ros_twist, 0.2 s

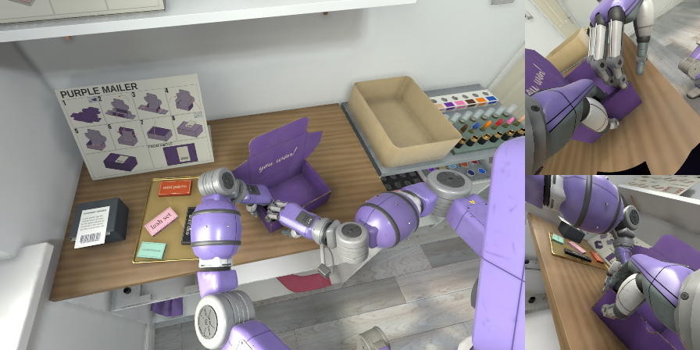R 510 109 871, 40 22 -89, 78 43 46, 41, tips 15 19 124, 21 74 125, 4 75 125, -13 75 122. L 587 133 824, -2 2 -100, 5 100 2, 7, tips 15 -41 123, 21 -64 124, 4 -62 123, -12 -63 121. Base. Camera 253 271 1548, 52 -24 -82, -41 -91 0

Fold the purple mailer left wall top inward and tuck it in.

right_twist: {linear: {x: 0.000, y: 0.000, z: 0.000}, angular: {x: 0.00, y: 0.00, z: 0.00}}
right_gripper: {position: 0.026}
right_thumb: {thumb_x: 0.000, thumb_y: 0.000, thumb_z: 0.000}
right_index: {index_x: 0.000, index_y: 0.000, index_z: 0.000}
right_middle: {middle_x: 0.000, middle_y: 0.000, middle_z: 0.000}
right_ring: {ring_x: 0.000, ring_y: 0.000, ring_z: 0.000}
left_twist: {linear: {x: 0.002, y: -0.006, z: -0.003}, angular: {x: 0.00, y: 0.00, z: 0.00}}
left_gripper: {position: 0.000}
left_thumb: {thumb_x: 0.007, thumb_y: 0.000, thumb_z: 0.000}
left_index: {index_x: 0.000, index_y: 0.000, index_z: 0.000}
left_middle: {middle_x: 0.000, middle_y: 0.000, middle_z: 0.000}
left_ring: {ring_x: 0.000, ring_y: 0.009, ring_z: 0.000}
cmd_vel: {linear: {x: 0.000, y: 0.000}, angular: {z: 0.00}}
